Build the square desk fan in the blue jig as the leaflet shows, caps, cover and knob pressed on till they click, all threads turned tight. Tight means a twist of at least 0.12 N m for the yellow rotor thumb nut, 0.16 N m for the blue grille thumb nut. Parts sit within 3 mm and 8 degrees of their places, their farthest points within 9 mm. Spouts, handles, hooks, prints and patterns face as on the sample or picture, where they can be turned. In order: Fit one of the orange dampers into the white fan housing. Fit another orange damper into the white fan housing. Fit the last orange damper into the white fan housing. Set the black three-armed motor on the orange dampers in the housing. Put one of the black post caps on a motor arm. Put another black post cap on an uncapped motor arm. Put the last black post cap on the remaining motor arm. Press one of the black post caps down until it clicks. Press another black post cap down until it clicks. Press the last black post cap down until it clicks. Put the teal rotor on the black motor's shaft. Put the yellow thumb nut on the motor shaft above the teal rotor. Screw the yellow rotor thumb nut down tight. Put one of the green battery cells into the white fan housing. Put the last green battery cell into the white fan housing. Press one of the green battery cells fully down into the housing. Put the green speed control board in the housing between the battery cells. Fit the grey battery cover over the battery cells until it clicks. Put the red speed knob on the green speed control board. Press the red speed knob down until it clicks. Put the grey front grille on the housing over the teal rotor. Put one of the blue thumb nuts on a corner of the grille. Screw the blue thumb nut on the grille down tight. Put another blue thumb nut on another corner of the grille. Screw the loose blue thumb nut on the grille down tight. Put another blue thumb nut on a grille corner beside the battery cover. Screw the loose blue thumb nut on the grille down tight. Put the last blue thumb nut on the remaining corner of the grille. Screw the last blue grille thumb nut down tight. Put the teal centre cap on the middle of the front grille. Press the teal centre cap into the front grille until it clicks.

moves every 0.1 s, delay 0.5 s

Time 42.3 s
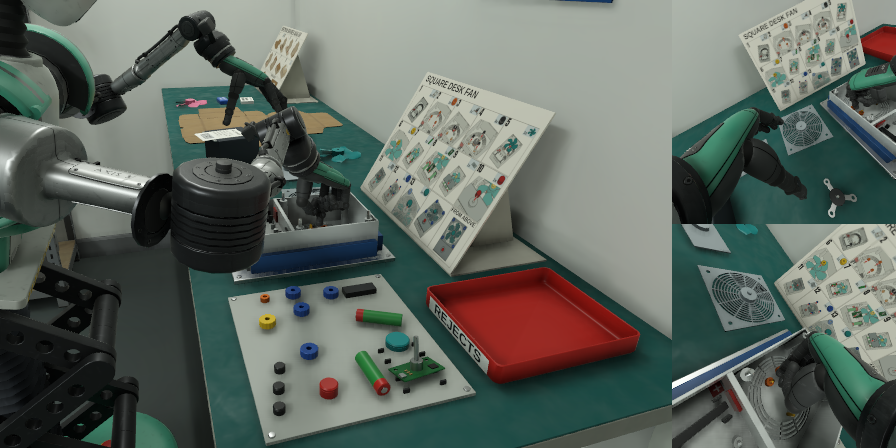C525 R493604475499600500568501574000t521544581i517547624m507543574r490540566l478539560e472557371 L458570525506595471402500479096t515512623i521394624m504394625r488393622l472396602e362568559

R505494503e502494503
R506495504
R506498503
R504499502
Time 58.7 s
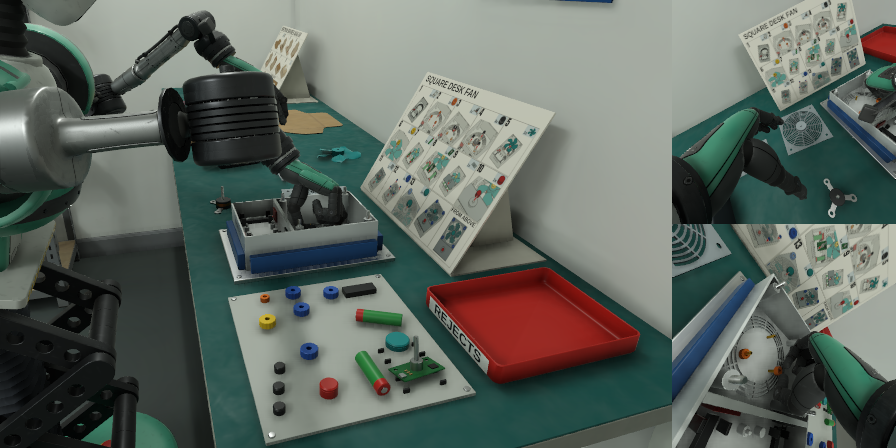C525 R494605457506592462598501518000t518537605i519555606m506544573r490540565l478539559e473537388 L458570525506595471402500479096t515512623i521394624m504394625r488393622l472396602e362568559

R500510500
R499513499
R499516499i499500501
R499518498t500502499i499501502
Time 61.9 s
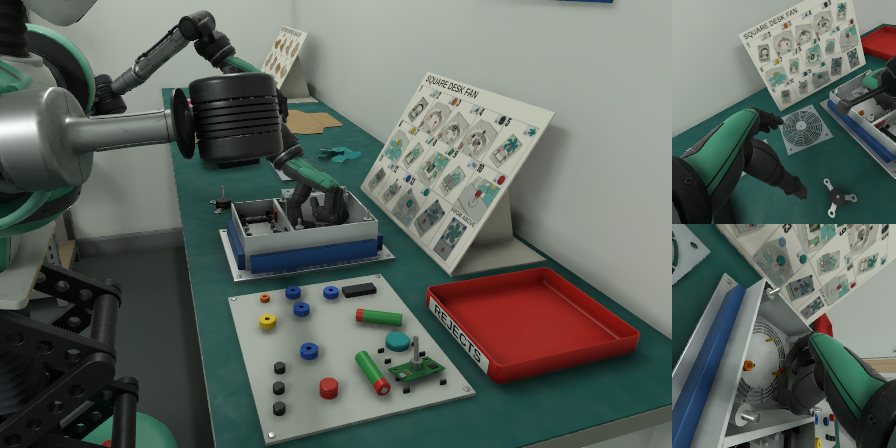C525 R494604460497592462600501494001t518535604i519559605m506543573r490540564l479539558e473538395 L458570525506595471402500479096t515512623i521394624m504394625r488393622l472396602e362568559

hold
hold
R500503500
R500506500
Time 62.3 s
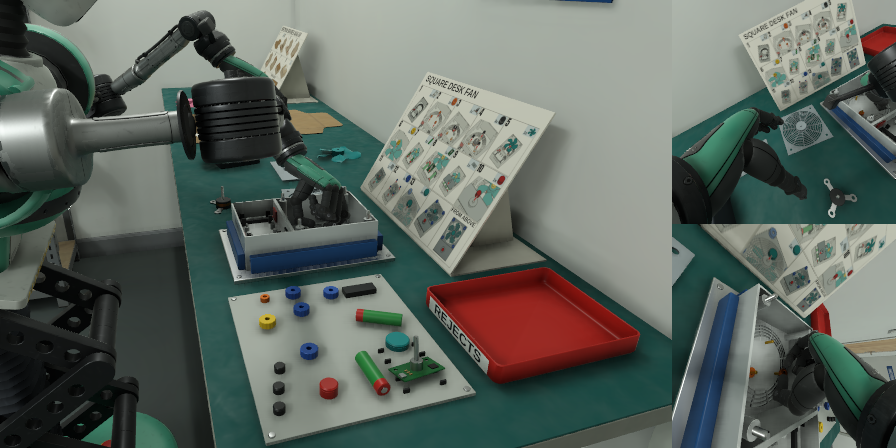C525 R493604461492593463598501482005t517532606i518562607m506543574r490540566l478540559e472540400 L458570525506595471402500479096t515512623i521394624m504394625r488393622l472396602e362568559

R500508500
R500508500
R499505499
R498502498
R498500497
R498499498
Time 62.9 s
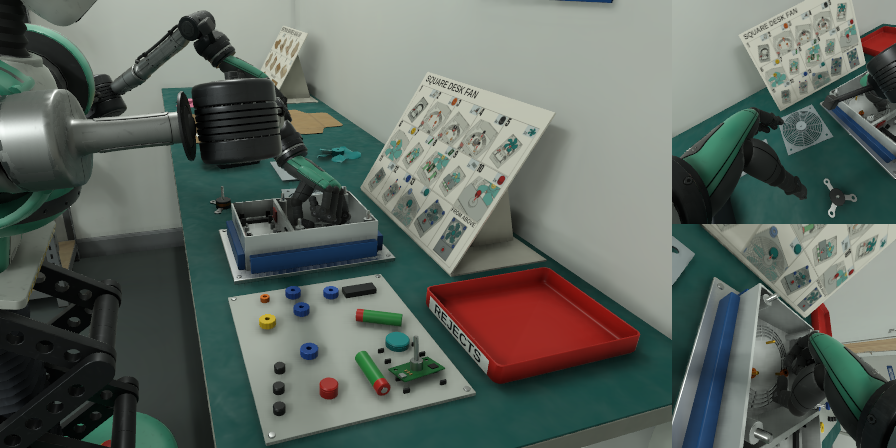C525 R493605461492593463598501482007t517531606i518563608m506543574r490540566l478539559e472541400 L458570525506595471402500479096t515512623i521394624m504394625r488393622l472396602e362568559

hold
R499499499
hold
Ri500499500
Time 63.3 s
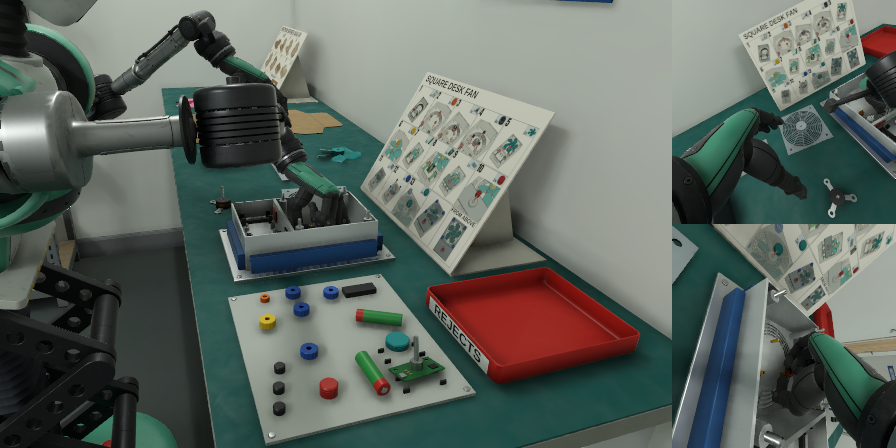C525 R493608461492593463598501483007t517531606i518563608m506543574r490540566l478539559e472542400 L458570525506595471402500479096t515512623i521394624m504394625r488393622l472396602e362568559

hold
hold
hold
R499500499
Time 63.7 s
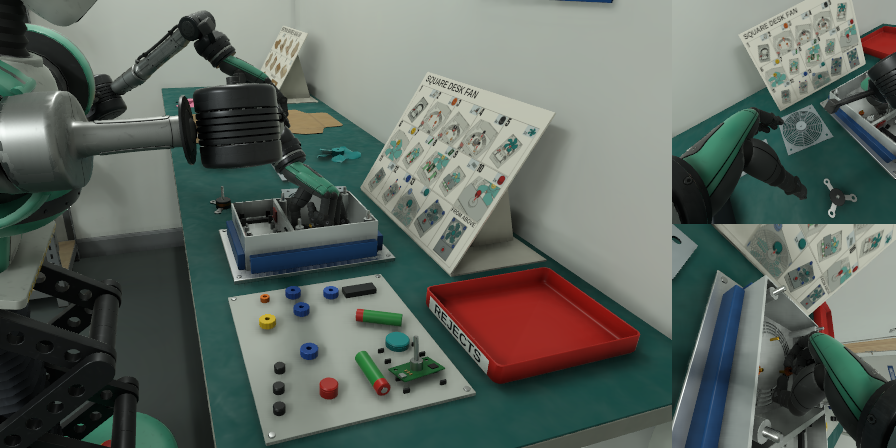C525 R493608461492593463598501483007t517531606i518563608m506543574r490540566l478539559e472542400 L458570525506595471402500479096t515512623i521394624m504394625r488393622l472396602e362568559

R498500498
hold
hold
Ri500499500
hold
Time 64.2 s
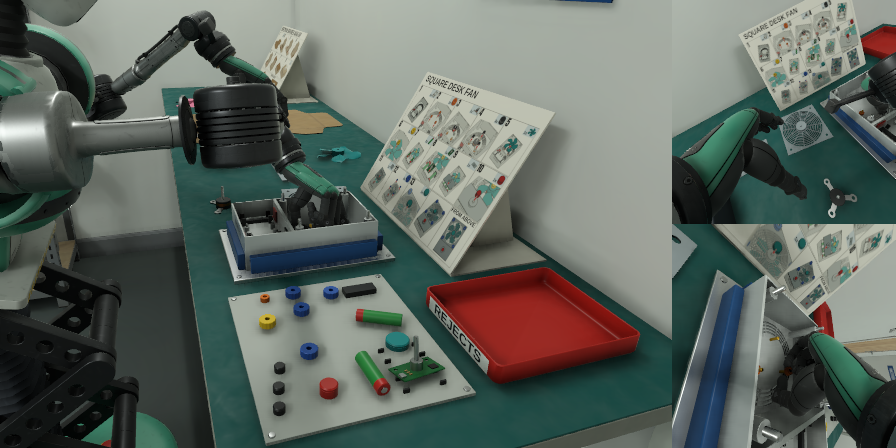C525 R493607461492592463598501483007t517531606i518563608m506543574r490540566l478539559e472542400 L458570525506595471402500479096t515512623i521394624m504394625r488393622l472396602e362568559

hold
hold
R499499499
R500498500
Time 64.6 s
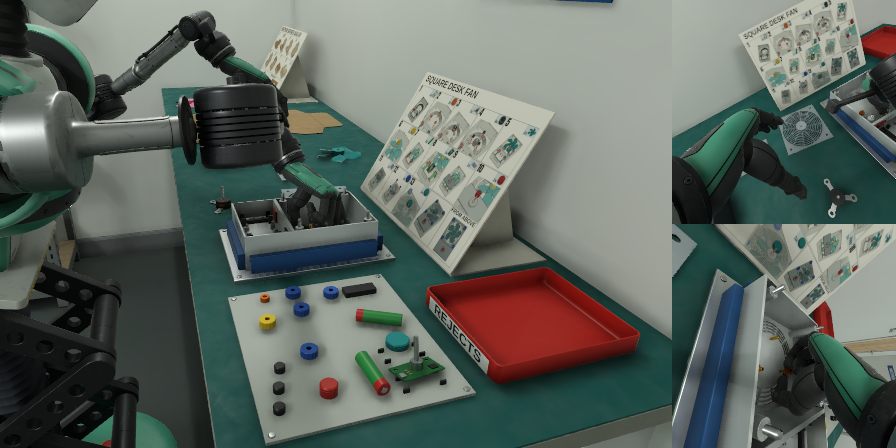C525 R492607460492593463598501483007t517531606i518563608m506543574r490540566l478539559e472542399 L458570525506595471402500479096t515512623i521394624m504394625r488393622l472396602e362568559

R500496501
R500494500i500499500e500495501
R499493500500501500500e499492502
R498493499500504500500i500501500
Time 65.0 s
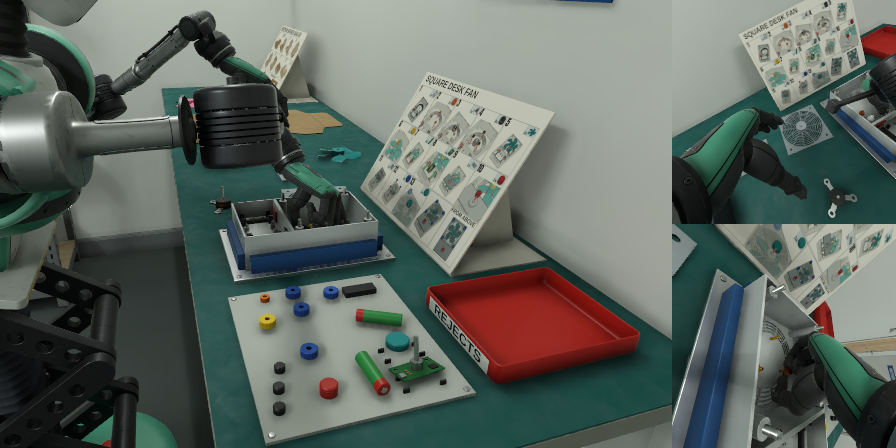C525 R492607460492593463598501483007t517531606i518563608m506543574r490540566l478539559e472542399 L458570525506595471402500479096t515512623i521394624m504394625r488393622l472396602e362568559

R497494498500510499500i500501500e498494505
R494498496500515500500e498495507
R494499496500516500500e497491510
R495499496500515500500e496489510
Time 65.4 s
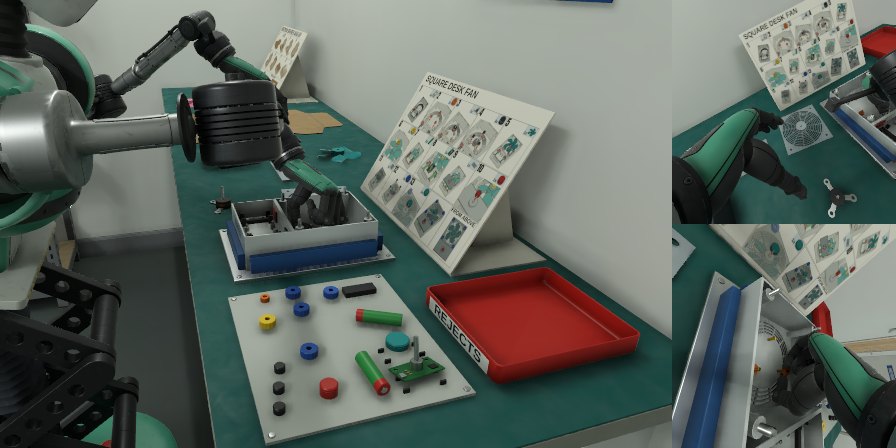C525 R492606460492592463598501482007t517531606i518562608m506543574r490540566l478539559e472541400 L458570525506595471402500479096t515512623i521394624m504394625r488393622l472396602e362568559

R497499497500510500500
R498499499500505500500
hold
R500500500
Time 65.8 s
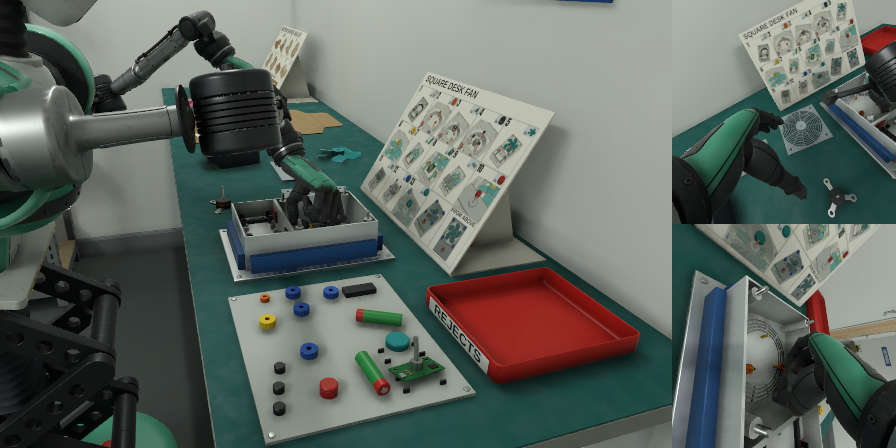C525 R490604459486593465594501465007t517531606i518563608m506543574r490540566l478539559e471538402 L458570525506595471402500479096t515512623i521394624m504394625r488393622l472396602e362568559

hold
hold
hold
R500501500
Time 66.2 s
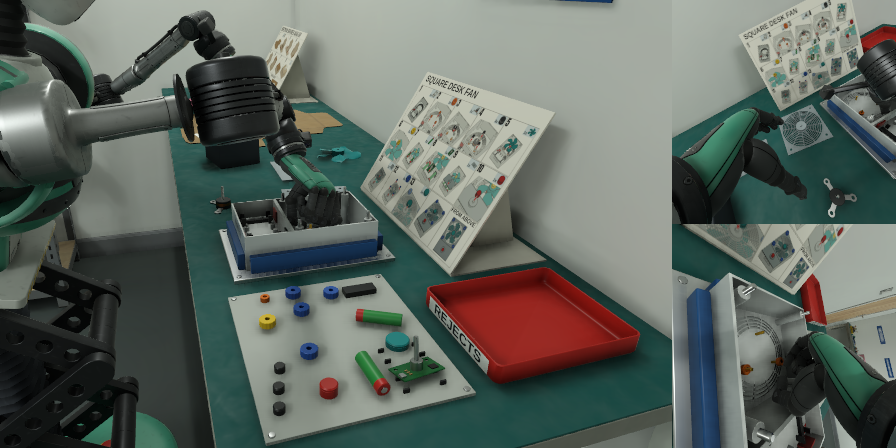C525 R489604459483593466590501456007t517531606i518563608m506543574r490540566l478539559e471536404 L458570525506595471402500479096t515512623i521394624m504394625r488393622l472396602e362568559

R500503500
R500504500
R500505500
R500506500
R500506500
R500505500
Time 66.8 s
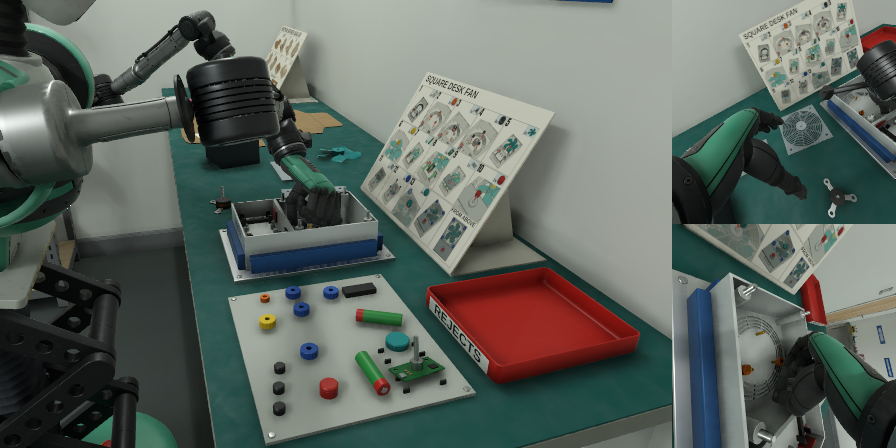C525 R489605459483593466590501456007t517531606i518563608m506543574r490540566l478539559e471536404 L458570525506595471402500479096t515512623i521394624m504394625r488393622l472396602e362568559

R500505500500500501500
Ri499501502
hold
Ri499502503
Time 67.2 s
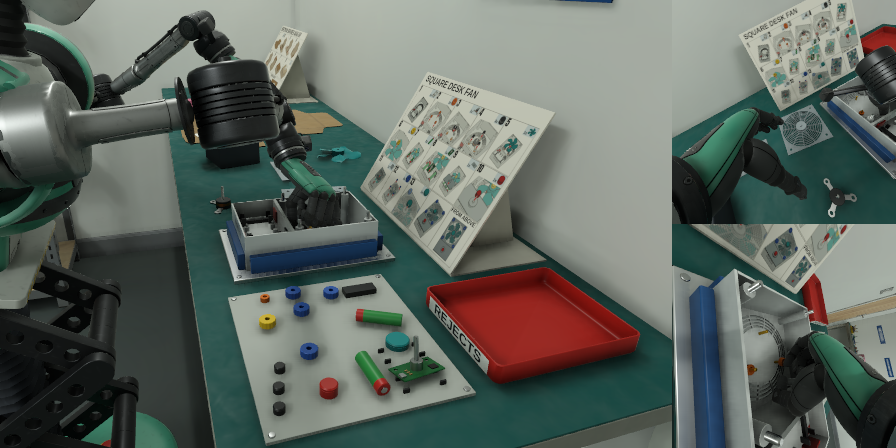C525 R489606459483593466590500456006t517531606i518562607m506543574r490540566l478539559e471537404 L458570525506595471402500479096t515512623i521394624m504394625r488393622l472396602e362567559

hold
Ri499502503
Ri499502504
Rt500503500i500500503
R500503500t500505500i500497501
R499501499i500496501
R500498499500497501500t500500499i500499500
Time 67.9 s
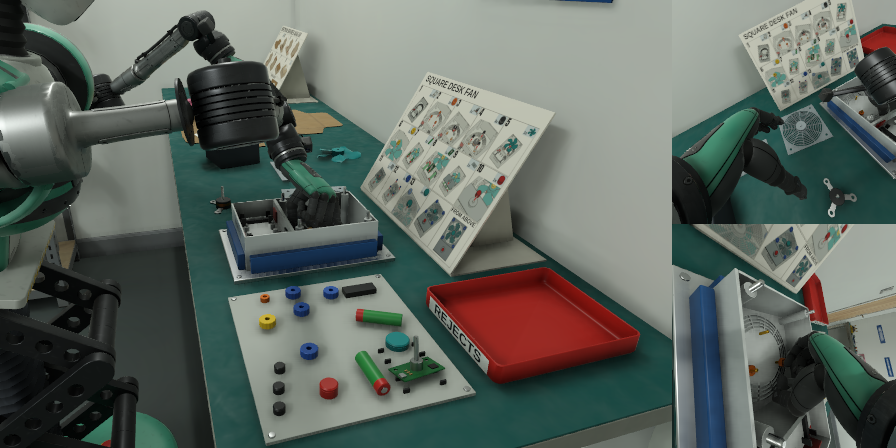C525 R490606459483593466590500456006t517531606i518562607m506543574r490540566l478539559e471537404 L458570525506595471402500479096t515512623i521394624m504394625r488393622l472396602e362568559

R500495500500493501500t501504497i501496498m500500498r500500498l501500499
R503495499500485500500t501510495i502491495m500500497r500500497l501500497
R505497498500477500500t502514493i503487493m500500497r500500497
R506499497500471500500t499497503i499502503m500500502r500500502l500500502e502486481
R507500497500470500500t499496502i499502503m500500502r500500502l500500502
R506500497500473500500t499495503i499505503m500500502r500500502
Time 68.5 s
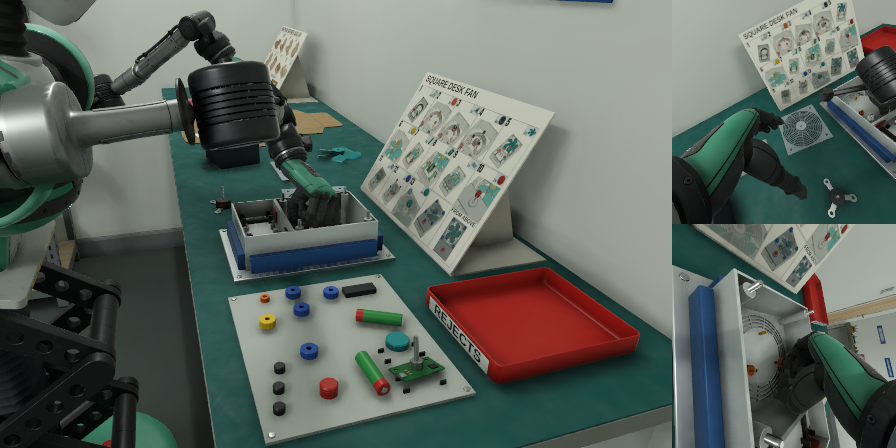C525 R490606458483593466590501457001t518535606i518559608m506543574r490540566l478539559e471537404 L458570525506595471402500479096t515512623i521394624m504394625r488393622l472396602e362568559

R504500497500478500500m500500501l500500501
R503500499500486500500t500499501i500502501
R501500499500494500500
R500500500
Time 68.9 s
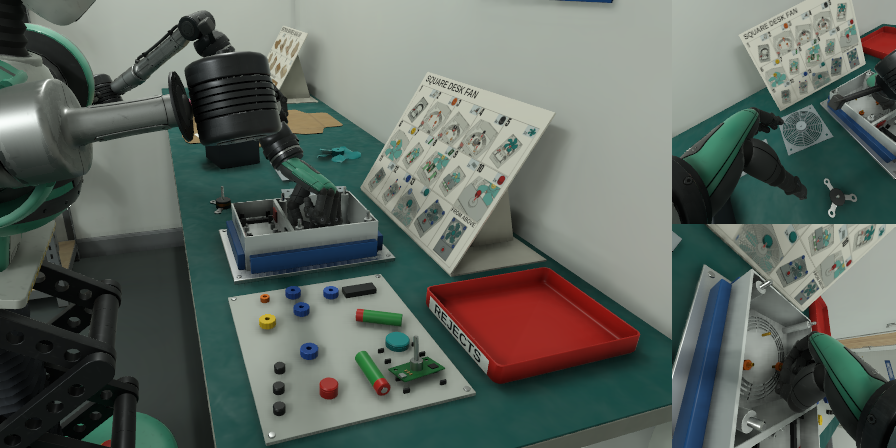C525 R492605458493592462599501485000t518541604i519553605m506543572r490540564l479539557e472533398 L458570525506595471402500479096t515512623i521394624m504394625r488393622l472396602e362568559

hold
hold
hold
R500500500
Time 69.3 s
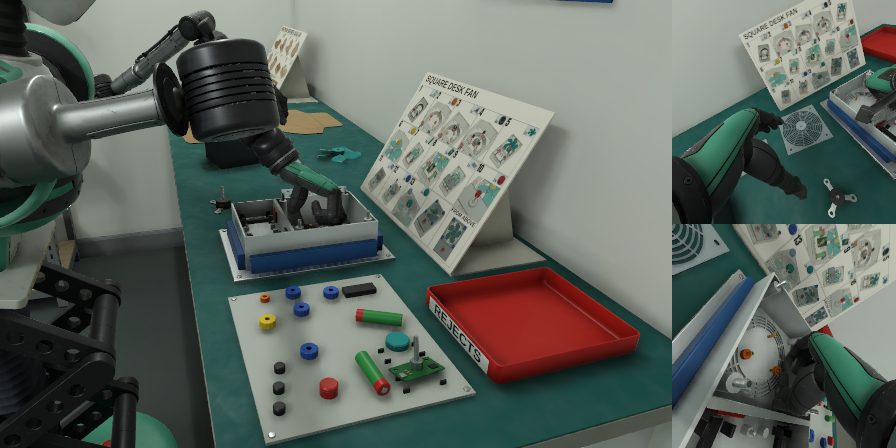C525 R494605457505592462599501516000t517536606i519558608m506543574r490540566l479539559e472531391 L458570525506595471402500479096t515512623i521394624m504394625r488393622l472396602e362568559

R500502500
R500504500
R500508500
R500510500
R500512499
R500515499
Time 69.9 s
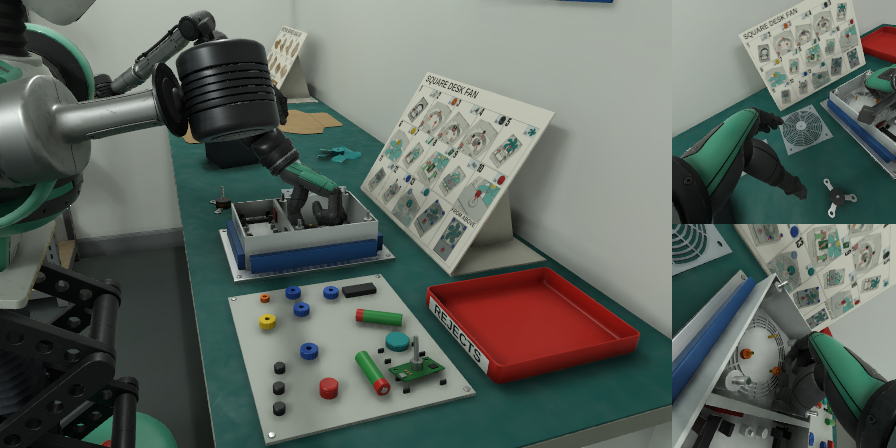C525 R494605457506592462598501517000t517537606i519558608m506543574r490540566l479539560e472531390 L458570525506595471402500479096t515512623i521394624m504394625r488393622l472396602e362568559

R500513499t502499502i500498499
R500510499
R500509499t502501501i500496498
Rt503505499i502492496m500500497r500500498l500500498
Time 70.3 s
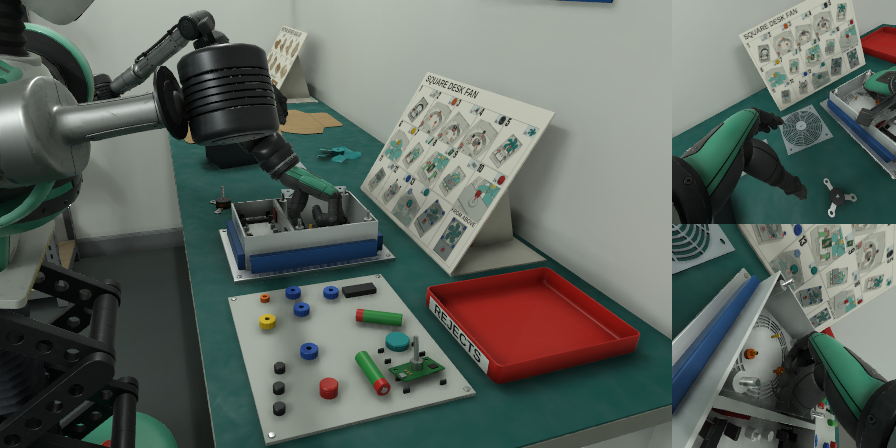C525 R494608457506592462598501517000t516537605i519559608m506543574r490540566l479539560e472532391 L458570525506595471402500479096t515512623i521394624m504394625r488393622l472396602e362567559

Rt503510497i502487493r500500497l501500497
Rt504512496i503485491m500500497
Rt503509498i502489494m500500498
R500504499t501503499i501496498m500500501r500500501l500500501
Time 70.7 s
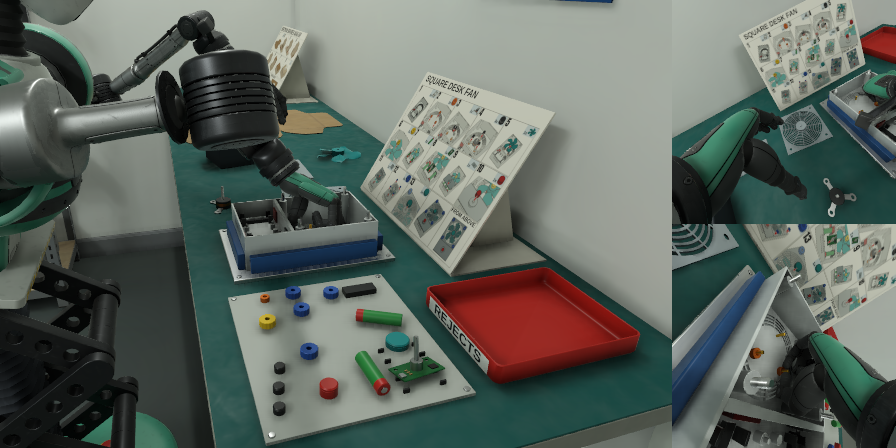C525 R494610457506592462599500517000t515538603i518559608m506543574r490540566l479539560e473534391 L458570525506595471402500479096t515512623i521394624m504394625r488393622l472396602e362567559

R500501499t500499500i500501500
R500494499t500498500e499493499
R500488499t500497501i500502500l500500501
R500485500t500497502i500503500
R499488500t500494503i499506500m500500501r500500501
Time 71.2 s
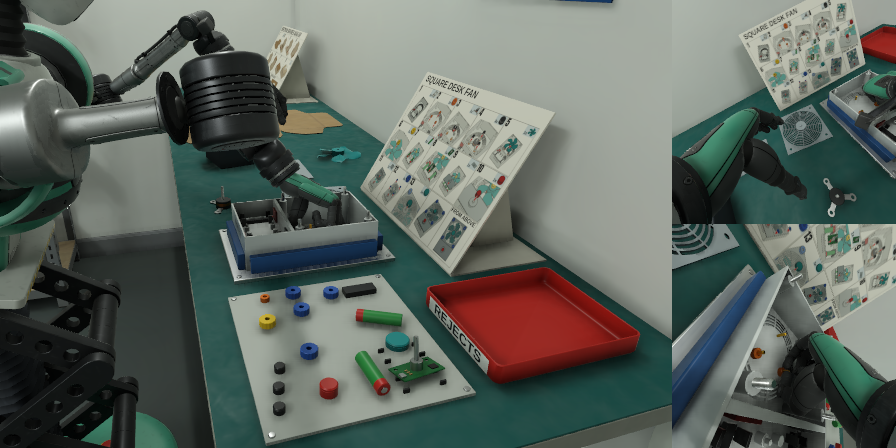C525 R494610457506592462599500517000t515539602i518558608m507543571r490540563l479539557e473534391 L458570525506595471402500479096t515512623i521394624m504394625r488393622l472396602e362568559

Rt501494502l500500501
R500498499t502495502m500500501r500500501
Rm500500501
Rt501498501r500500501
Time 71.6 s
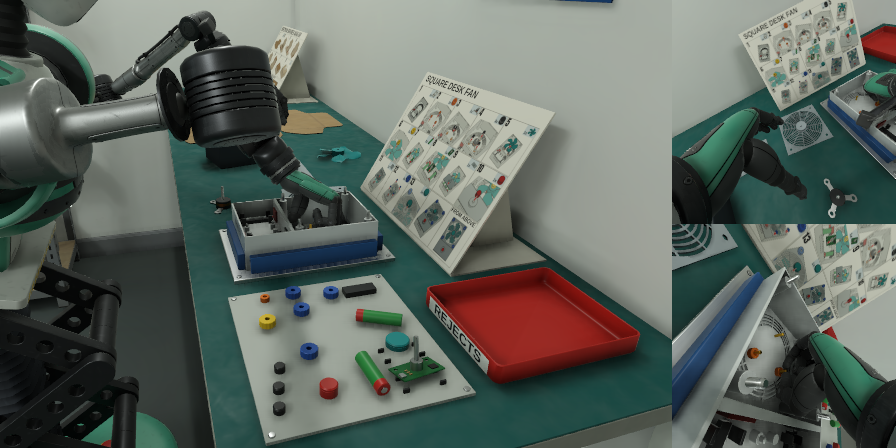C525 R494608457506592462598501517000t515537602i518559608m507543572r490540564l479539558e472532391 L458570525506595471402500479096t515512623i521394624m504394625r488393622l472396602e362568559

R500499500t501498501i500501500
R500496500
R500491500t500499500i500501500
R499484499501501500500
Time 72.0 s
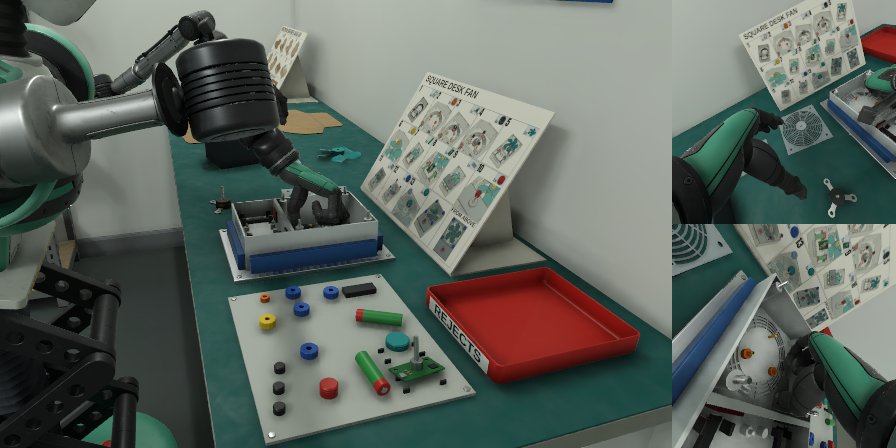C525 R494605457506592462599501517009t516530605i517565608m507543573r490540565l479539559e472531390 L458570525506595471402500479096t515512623i521394624m504394625r488393622l472396602e362568559

R498477497501503500500
R496473492502507500500e497486492
R494473486504513500500
R491477478506521500500
R488484471507527500500e498493481
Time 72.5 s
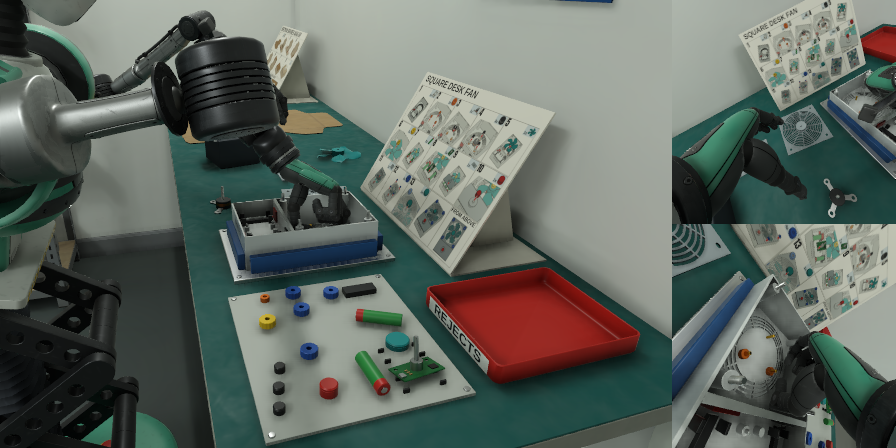C525 R494604457506592462598501517012t518528607i517566608m507543574r490540566l479539559e472530390 L458570525506595471402500479096t515512623i521394624m504394625r488393622l472396602e362568559

R486492468508530499500e495486483 Le500498500
R485499467508531498500e492480485
R485505466508532497500e493485484
R485509466507532496500e494489483
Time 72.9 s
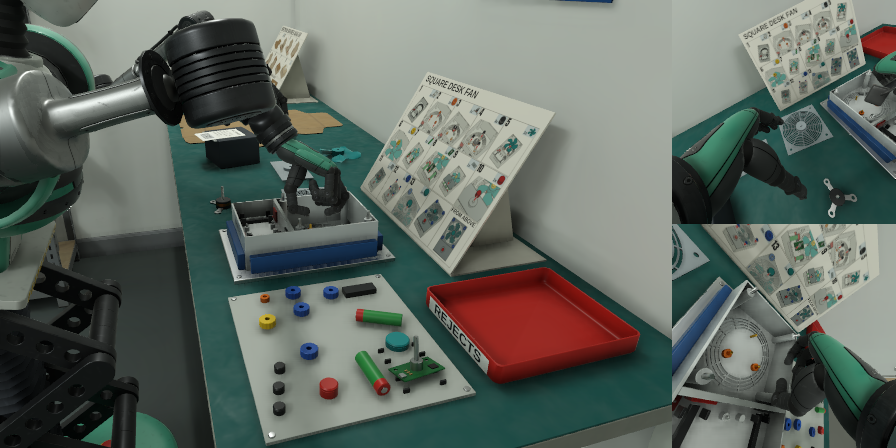C525 R493594454502594465600500508012t517527606i517566608m507543574r490540566l479539559e471525386 L458570525506595471402500479096t515512623i521394624m504394625r488393622l472396602e362568559

R484512466507532495500e495493483
R484516466507533495500e497500482
R484520467506533495500e500509482
R484526468505531494500e501512484
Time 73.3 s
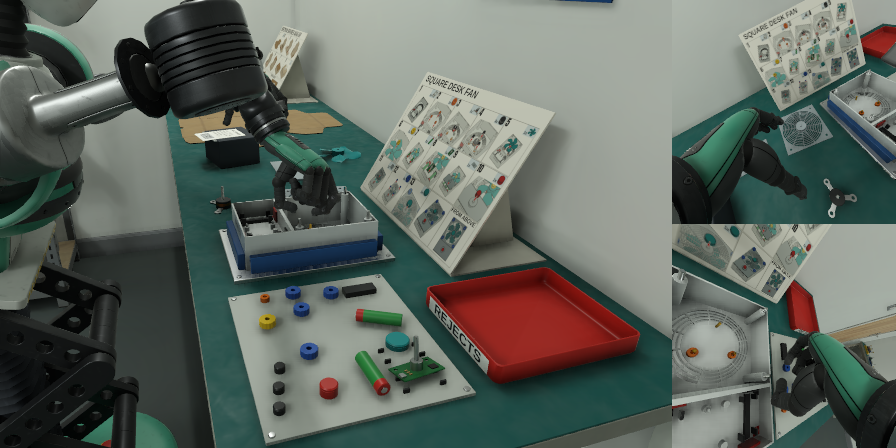C525 R487590442492597477595500468012t517527606i517566608m507543574r490540566l479539559e469520379 L458570525506595471402500479096t515512623i521394624m504394625r488393622l472396602e362567559

R486528472504527494500
R489526478503522495500
R492520486502515497500
R495513491501508498500
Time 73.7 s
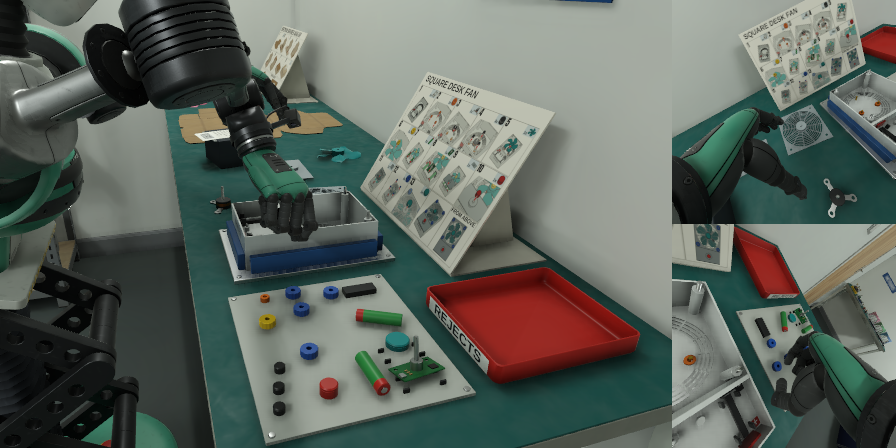C525 R480595427492600494567501426012t517527606i517566608m507543574r490540566l479539559e467518369 L458570525506595471402500479096t515512623i521394624m504394625r488393622l472396602e362567559

R498506496500503499500
hold
hold
hold
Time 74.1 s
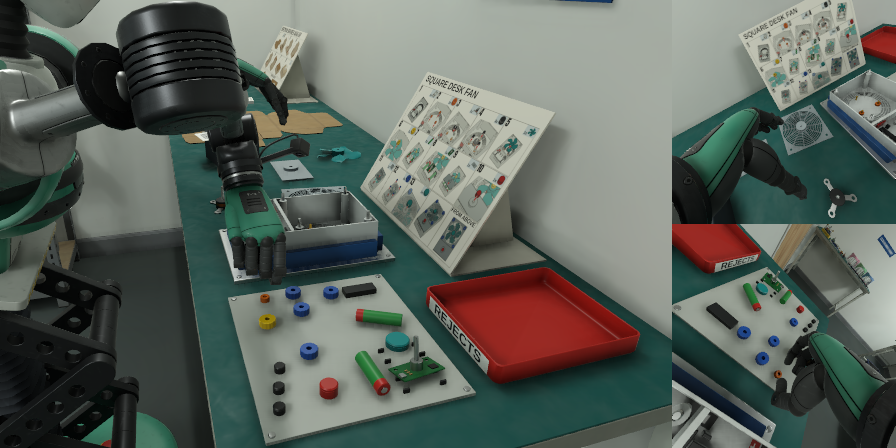C525 R475606417499600501537501407012t517527606i517566608m507543574r490540566l479539559e468524365 L458570525506595471402500479096t515512623i521394624m504394625r488393622l472396602e362568559

hold
R500503501e503514496
R500506501e505529493
R500511501500501501500e505538491
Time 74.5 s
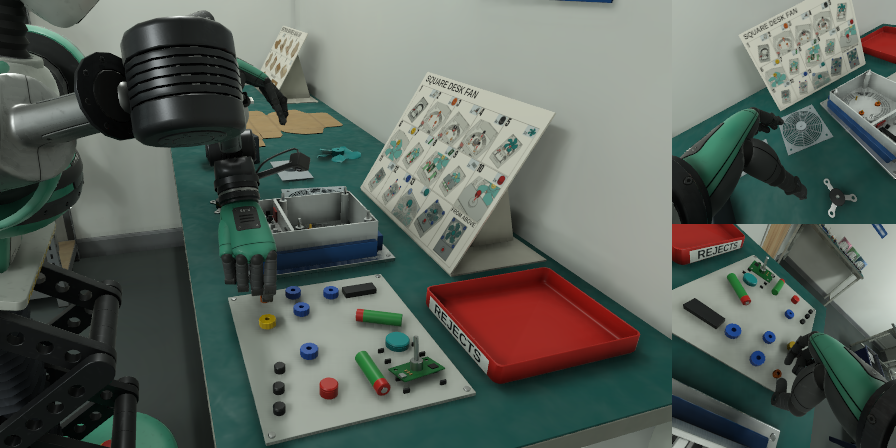C525 R474609416501600501533501406012t517527606i517566608m507543574r490540566l479539559e468524365 L458570525506595471402500479096t515512623i521394624m504394625r488393622l472396602e362568559

R500511500e503535492
R499511499e502524495
R500506500e501511498
R501502501
R500502500
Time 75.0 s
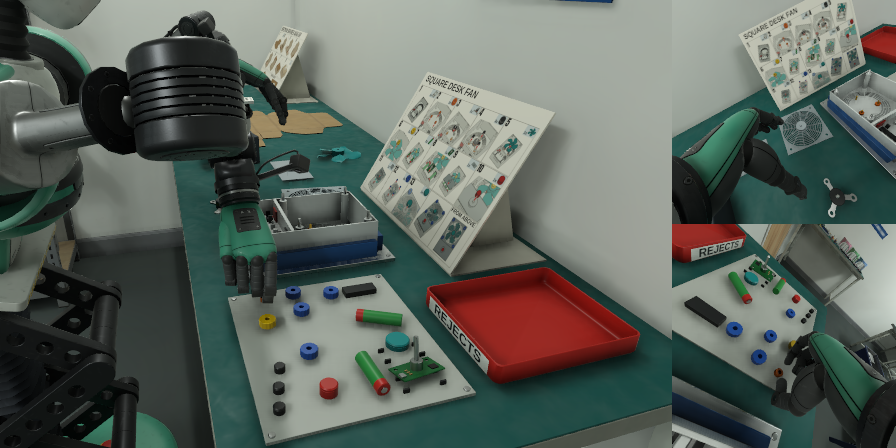C525 R474610416500600501533501406012t517527606i517566608m507543574r490540566l479539559e470534362 L458570525506595471402500479096t515512623i521394624m504394625r488393622l472396602e362567559

Ri500501501
hold
Rt500503500i500499501
Rt500505500i500496501
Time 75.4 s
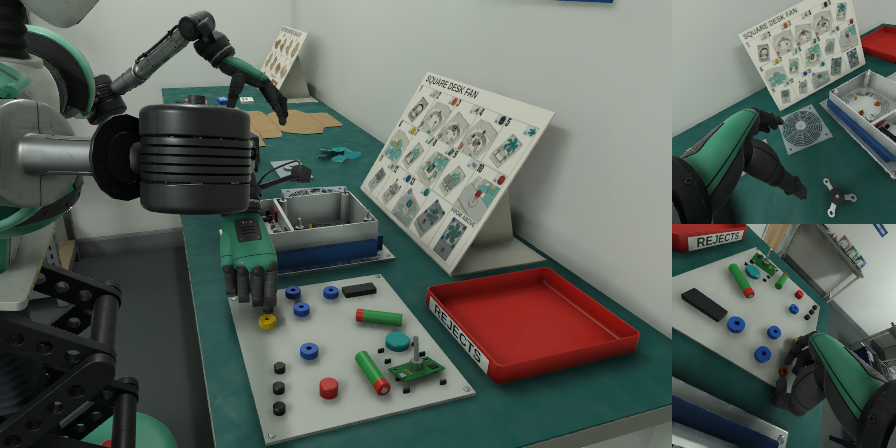C525 R474613416500600501532501405012t517527606i518566607m507543574r490540566l479539559e470540361 L458570525506595471402500479096t515512623i521394624m504394625r488393622l472396602e362568559

hold
Ri500496501
Rt500502500i500496501
Ri500496501
Rt500502500i500496501
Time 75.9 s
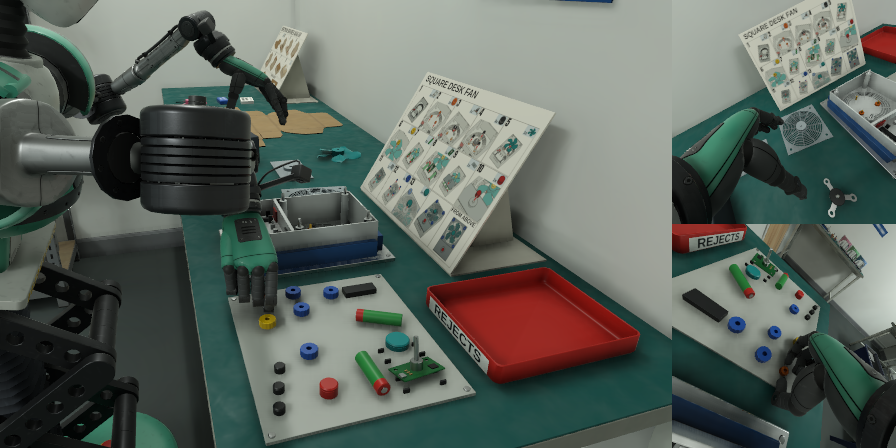C525 R474613416500600501532501405009t517530606i518565607m507543574r490540566l479539559e470540361 L458570525506595471402500479096t515512623i521394624m504394625r488393622l472396602e362568559

Rt500499500i500500501
Rt500500499i500499499m500500499r500500499l500500499
Rm500500497r500500497l500500497
Rt500502499i500498500
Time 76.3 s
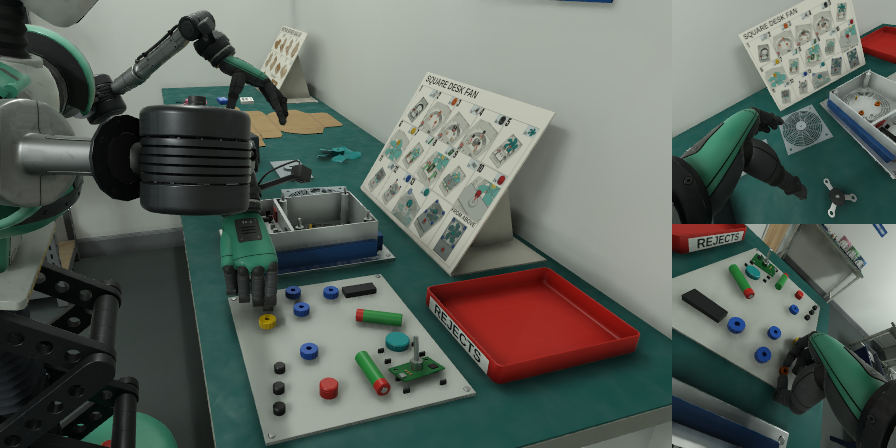C525 R474613416500600501532501405004t517533606i518560607m507543574r490540566l479539559e470540361 L458570525506595471402500479096t515512623i521394624m504394625r488393622l472396602e362568559

Rt501502500m500500497r500500497
Rm500500497r500501498l501501498
R500500501
R500498501r499501498e500492502
R501492502e499483504
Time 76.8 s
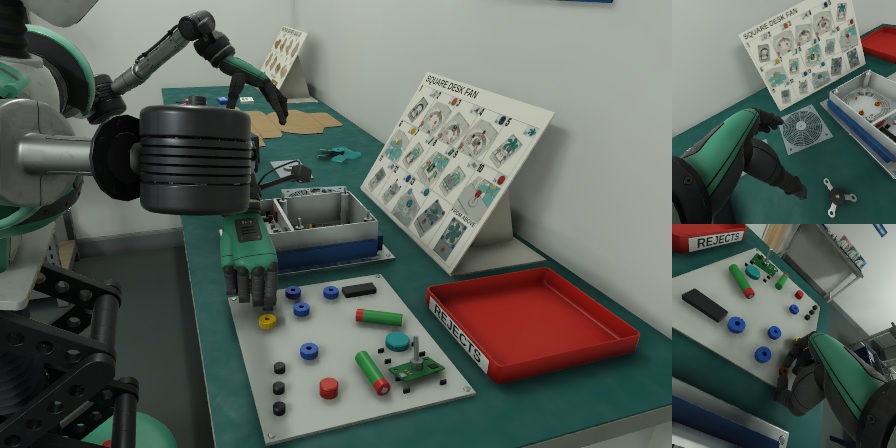C525 R474613416500600501532501405004t517533606i518560606m507543572r490540564l478539558e470540361 L458570525506595471402500479096t515512623i521394624m504394625r488393622l472396602e362568559

R502484505t500502499i500498500e499478507
R505474512e498469514
R509468519e497464520 Le502501500
R516462530i501497499e495457531
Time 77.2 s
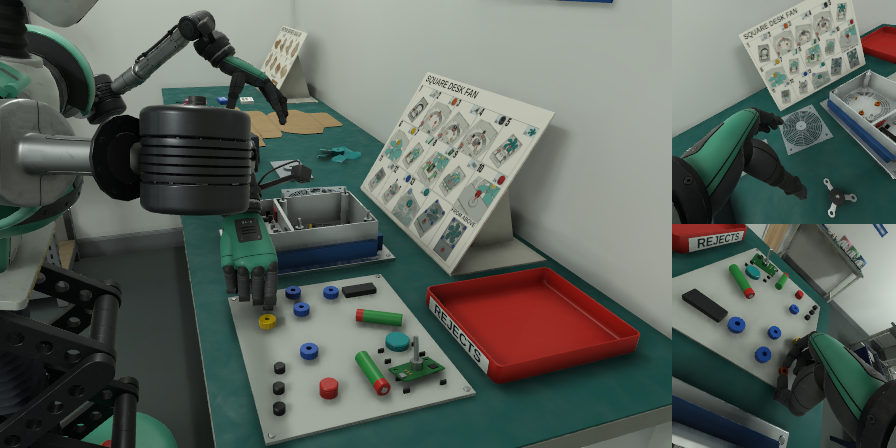C525 R474613416500600501532501405003t518533606i518560607m507543569r491541562l479540555e470540361 L458570525506595471402500479096t515512623i521394624m504394625r488393622l472396602e362568559

R520465538e494461539 L499502500500500501500
R525468546
R526478549
R527490551
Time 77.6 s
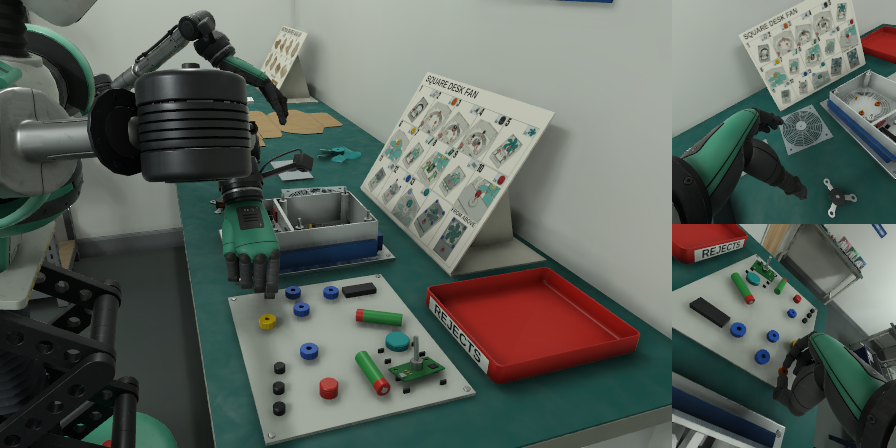C525 R475608418500600501532501405003t518534606i518559608m507543568r490541561l479540555e470532364 L458570525506595471402500479096t515512623i521394624m504394625r488393622l472396602e362567559

R528499553
R528509553
R527516550
R523522542
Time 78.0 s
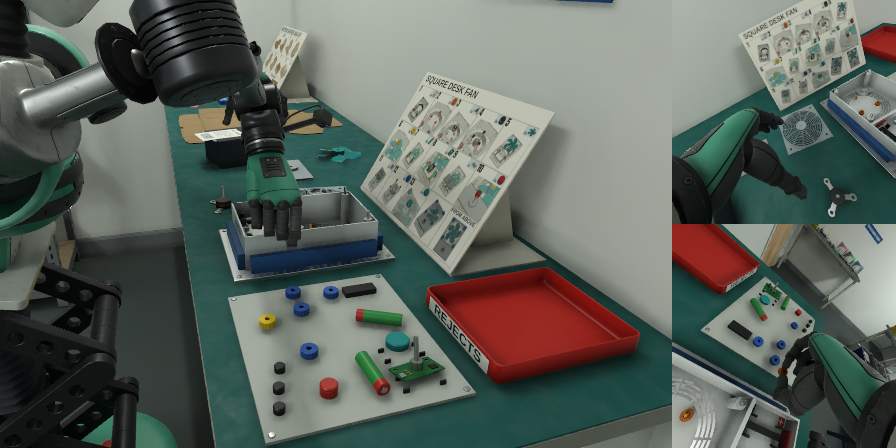C525 R484592435500600501532501405003t518533606i519559608m507543568r490541561l479540555e468517383 L458570525506595471402499479096t515512623i521394624m504394625r488393622l472396602e362567560

R518524533
R512524520e497528523
R506521510e500525510
R503516503e502520502
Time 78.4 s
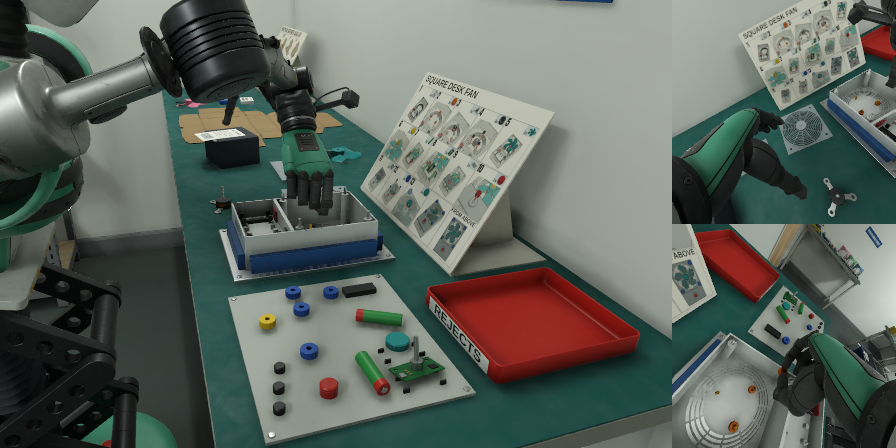C525 R495592454499600501532501405003t518533606i519559608m507543568r490541561l479540555e468521399 L458570525506595471402499479096t515512623i521394624m504394625r488393622l472396602e362567559

R501509501e502512499
L500500500
R500502499
hold
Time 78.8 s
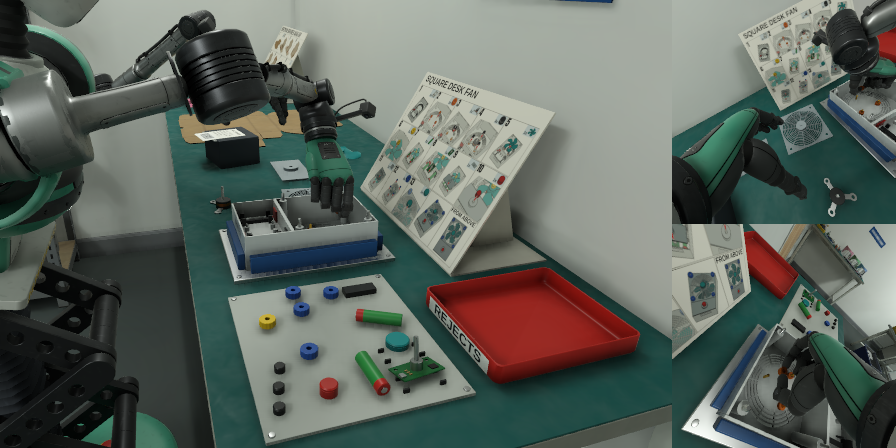C525 R502600469500600501532501405003t518533606i519559608m507543568r490541561l479540555e466532416 L458570525506595471402499479096t515512623i521394624m504394625r488393622l472396602e362567560

hold
hold
hold
hold
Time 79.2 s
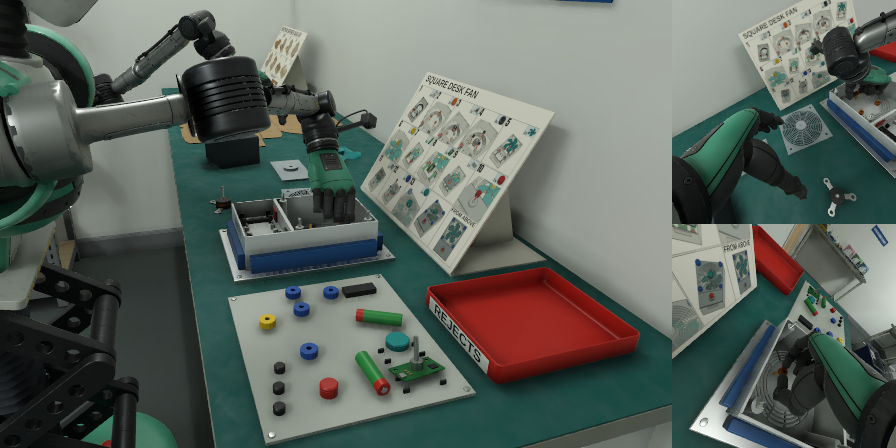C525 R503605470500600501533501405003t518533606i519559608m507543568r490541561l479540555e466538416 L458570525506595471402499479096t515512623i521394624m504394625r488393622l472396602e362568559

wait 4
R500501500e501505499
R500503499
R500505499
R500505499
R500505500
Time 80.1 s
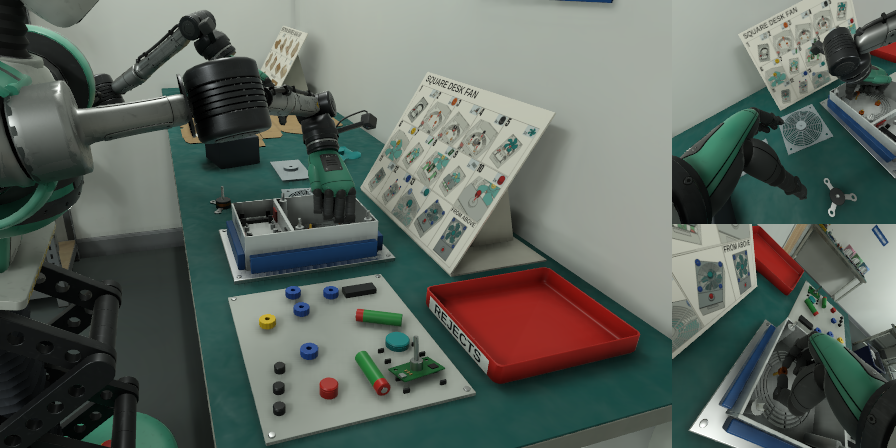C525 R503605470500600501533501405003t518533606i519559608m507543568r490541561l479540555e467538416 L458570525506595471402499479096t515512623i521394624m504394625r488393622l472396602e362567559

R500503500
R500502500
hold
hold
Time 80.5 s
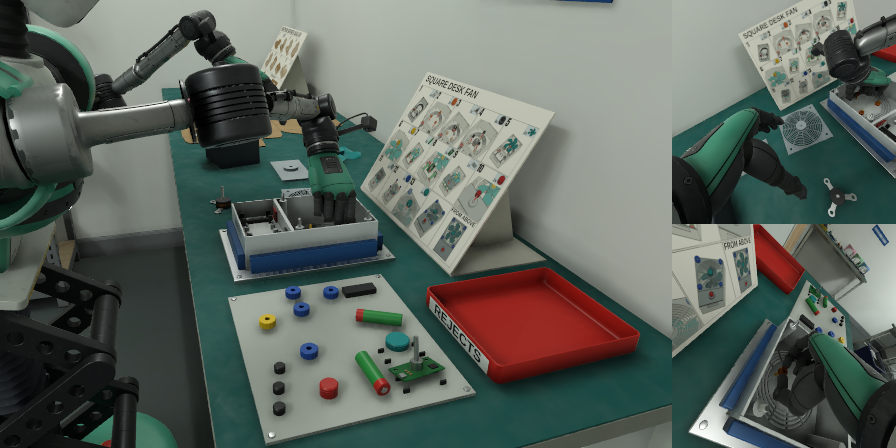C525 R503606470500600501533501405003t518533606i519559608m507543568r490541561l479540555e467540415 L458570525506595471402499479096t515512623i521394624m504394625r488393622l472396602e362567559

hold
R499501500t500503500i500496498m500501499l500500499
R498502500t500505499i500494497m500500498r500501498l500500498
R499503500t500506498m500500497r500501497
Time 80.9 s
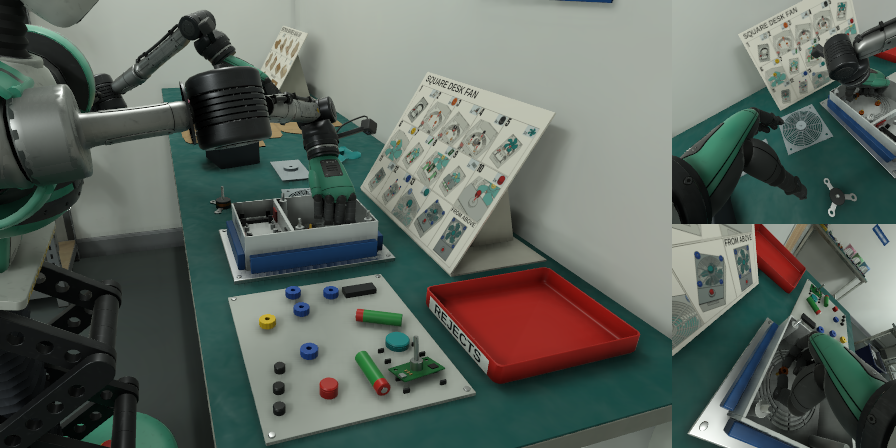C525 R503607469501600501533501405002t518534606i519559608m507543568r490541561l479540555e467541416 L458570525506595471402499479096t515512623i521394624m504394625r488393622l472396602e362567560

R499504500t500507498i501494497m500500497l500501498
Rr500501498l500501498
Rt501506498m500501498r500501498
Rt501504498m500501498
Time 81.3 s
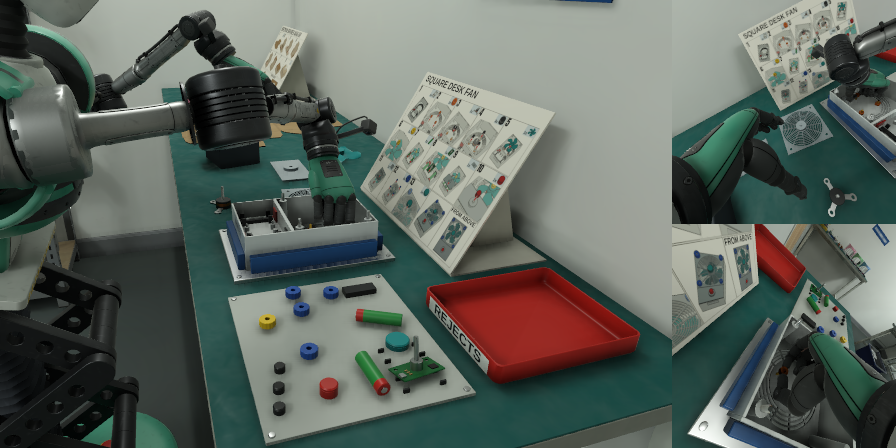C525 R503607469501600501533501405002t518534606i518558607m507544568r490541560l479540554e467541416 L458570525506595471402499479096t515512623i521394624m504394625r488393622l472396602e362567559

Rt501505498r500501499
Ri501494498
hold
Rt501504498i501496498
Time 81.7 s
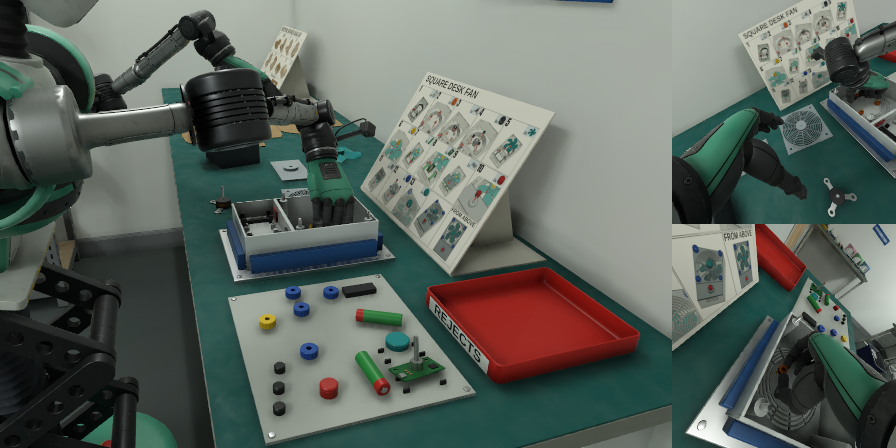C525 R503608469500600501533501405000t517536606i519557606m507544565r490542557l478541552e467541415 L458570525506595471402499479096t515512623i521394624m504394625r488393622l472396602e362567559

Rt500501499i500499499
Rt500499500i500501500
Rt500499500i500501500
Rt500498500i500502500
Rt500497501i499502500
